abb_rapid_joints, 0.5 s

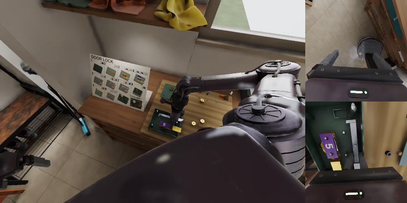R joints 51 75 -84 116 -64 -22 -95, 326 -314 37, 0 0 -100, 65 -76 0, 17. L joints -11 120 10 136 -67 19 146, 332 311 264, 0 0 -100, 0 -100 0, 110. Torso joints 798. Base. Head -30 56. Camera 115 -36 697, 49 -29 -83, -50 -86 0
T_ROB_R: MoveAbsJ [50.7,74.9,-83.9,115.8,-64.1,-22.1,-95.2], vmax, fine, tool0;
T_ROB_R: g_MoveTo 17.4;
T_ROB_L: MoveAbsJ [-10.6,119.8,10.4,136.3,-66.8,18.6,145.7], vmax, fine, tool0;
T_ROB_L: g_MoveTo 110.0;
Set_torso [797.7];
Set_base [0.0,0.0,0.0];
Set_head [-30.2,55.5];

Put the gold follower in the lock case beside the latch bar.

T_ROB_R: MoveAbsJ [54.0,82.6,-79.5,119.6,-69.8,-16.4,-89.7], vmax, fine, tool0;
T_ROB_R: g_MoveTo 33.4;
T_ROB_L: MoveAbsJ [-10.7,119.9,10.6,136.4,-66.8,18.6,145.9], vmax, fine, tool0;
Set_head [-30.1,55.5];
